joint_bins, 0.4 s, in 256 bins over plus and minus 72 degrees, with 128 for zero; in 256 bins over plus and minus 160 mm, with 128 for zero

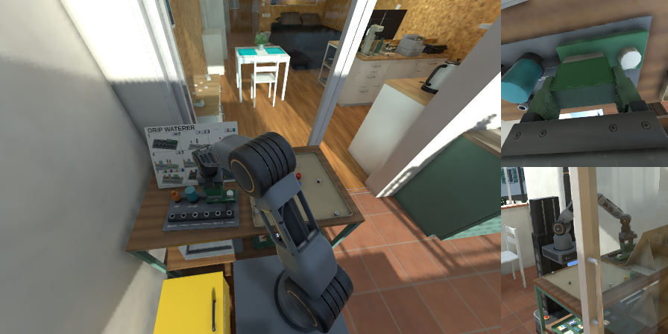R joints -33 34 96 0 49 36, 472 266 96, 2 1 -100, -5 -100 -1, 67. Torso joints 486. Base. Head -7 47. Camera 19 157 693, 68 -8 -73, -12 -99 0

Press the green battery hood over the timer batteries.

128 129 126 129 131 127 157 128 128 128 128 128 128
